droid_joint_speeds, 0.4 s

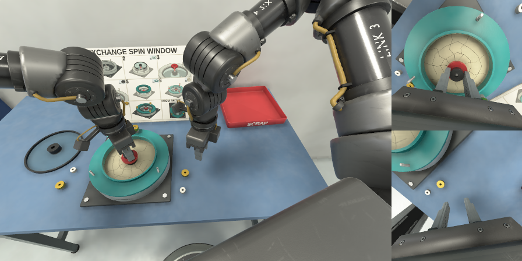R joints 124 20 -121 134 -56 12 154, 387 -161 104, 0 0 -100, 70 -72 -1, 36. L joints 113 6 -116 103 -62 18 -66, 486 55 80, 0 0 -100, 96 30 0, 31. Torso joints 652. Base. Camera 122 -30 526, 62 -26 -74, -39 -92 0

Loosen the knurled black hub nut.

[0.00, 0.00, 0.00, 0.00, 0.00, 0.00, 0.00, 0.68, -0.16, 0.06, 0.26, -0.02, -0.29, -0.10, 2.04, 1.00, 0.000, 0.000, 0.000, 0.000]
